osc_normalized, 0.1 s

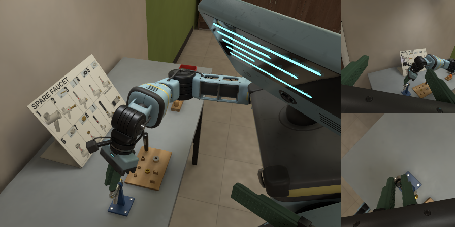R 540 25 160, 26 31 -91, 77 -64 0, 13. L 284 326 537, 80 -60 -7, -60 -79 -14, 110. Base. Camera 309 472 795, 10 -78 -62, -99 -14 1

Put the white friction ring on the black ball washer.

[0.000, 0.000, -0.022, 0.000, 0.000, 0.000, 0.80, 0.000, 0.000, 0.000, 0.000, 0.000, 0.000, -1.00, 0.000, 0.000, 0.000]
